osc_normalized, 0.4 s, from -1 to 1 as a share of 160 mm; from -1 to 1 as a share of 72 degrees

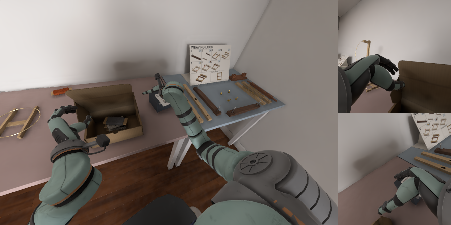R 618 -266 158, 68 55 -49, 49 -83 -27, 81, tips 12 -10 103, 18 86 105, 3 89 105. L 498 26 247, 80 -46 -38, -60 -61 -51, 30, tips 13 -18 105, 18 -61 105, 4 -61 106. Base. Camera 176 -49 531, 52 -44 -73, -54 -83 11

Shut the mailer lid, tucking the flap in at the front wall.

[0.149, 0.078, -0.058, 0.142, 0.094, 0.150, -1.00, 0.000, 0.000, 0.000, 0.000, 0.000, 0.000, 0.000, 0.000, 0.000, 0.041, -0.370, 0.316, 0.182, -0.068, -0.112, 0.25, 0.000, 0.000, 0.000, 0.000, 0.000, 0.000, 0.000, 0.000, 0.000, 0.000, 0.000, 0.000]
